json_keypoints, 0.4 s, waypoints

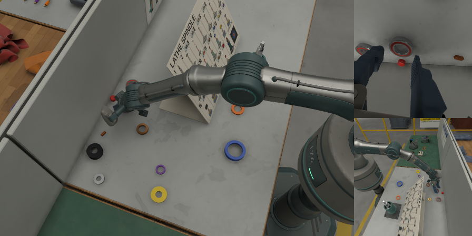R 830 -260 35, 43 -31 -85, 63 78 4, 64. Base. Camera 591 341 1116, 0 -46 -89, -100 -2 1
{"arm": {"points": [778.7, -222.9, 137.4, 803.6, -292.2, 33.8, 856.3, -226.8, 36.8]}, "base": [0.0, 0.0, 0.000]}

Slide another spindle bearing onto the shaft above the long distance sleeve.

{"arm": {"points": [776.6, -227.6, 120.9, 801.5, -296.9, 17.3, 854.2, -231.5, 20.3]}, "base": [0.1, -0.2, 0.000]}
